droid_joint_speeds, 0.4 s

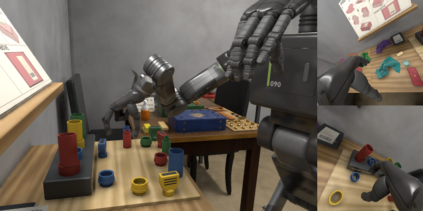R joints 47 29 -35 105 14 -113 66, 521 -249 184, 1 0 -100, 77 -64 1, 67, tips 15 6 124, 23 88 125, 6 88 125, -10 40 65, -21 39 59. L joints 99 41 -64 110 71 -102 61, 467 161 406, 0 0 -100, -100 0 0, 96, tips 15 12 123, 21 -106 124, 4 -106 125, -13 -107 122, -28 -104 102. Torso joints 334. Base. Camera 821 406 434, -54 -81 -22, -84 55 2

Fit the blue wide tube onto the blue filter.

[0.58, 0.60, -1.34, 0.69, 0.90, -0.07, 1.63, 0.30, 0.000, 0.000, 0.000, 0.000, 0.000, 0.000, 0.000, 0.000, 0.000, 0.000, 0.000, 0.000, 0.000, 0.000, 0.000, 0.00, 0.00, 0.00, 0.00, 0.00, 0.00, 0.00, 0.00, 0.000, 0.000, 0.000, 0.000, 0.000, 0.000, 0.000, 0.000, 0.000, 0.000, 0.000, 0.000, 0.000, 0.000, 0.000, 0.000, 0.000, 0.000, 0.000]
